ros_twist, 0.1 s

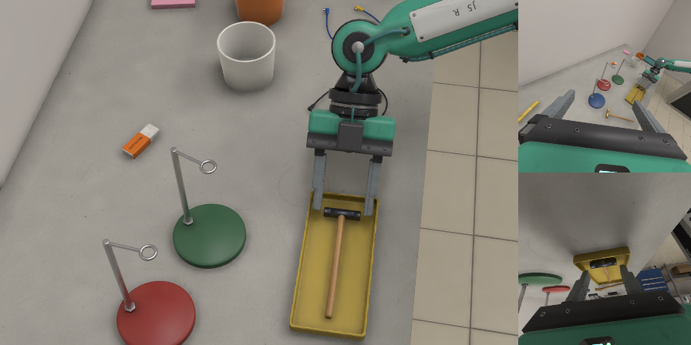R 447 -479 35, 8 67 -74, -99 12 0, 57. L 589 -3 313, 33 -81 -48, -90 -43 11, 110. Camera 492 119 888, 7 -60 -80, -100 -6 -4

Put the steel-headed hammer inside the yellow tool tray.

right_twist: {linear: {x: -0.001, y: -0.035, z: 0.156}, angular: {x: 0.02, y: 0.02, z: -0.02}}
right_gripper: {position: 0.097}
left_twist: {linear: {x: 0.000, y: 0.000, z: 0.000}, angular: {x: 0.00, y: 0.00, z: 0.00}}
left_gripper: {position: 0.110}
